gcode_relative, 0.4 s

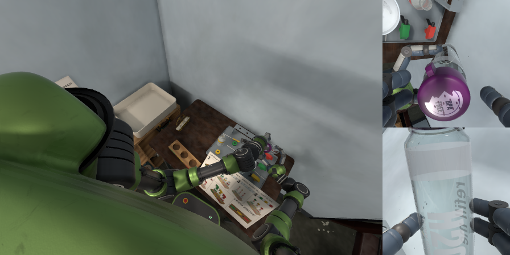R 586 -203 292, 78 56 27, 28 -71 65, 49, tips 0 -33 145, 12 32 146, -12 33 146. L 534 -151 370, 53 -44 -73, 83 7 56, 73, tips 0 45 145, 12 -45 146, -12 -44 146. Base. Camera 92 33 1043, 45 26 -86, 50 -87 0

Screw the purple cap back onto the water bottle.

T1 G91 G1 X0.0 Y0.0 Z0.0 A0.0 B0.0 C0.0 S34.0
T2 G91 G1 X0.2 Y0.9 Z-0.5 A-20.3 B27.6 C31.4 S72.4
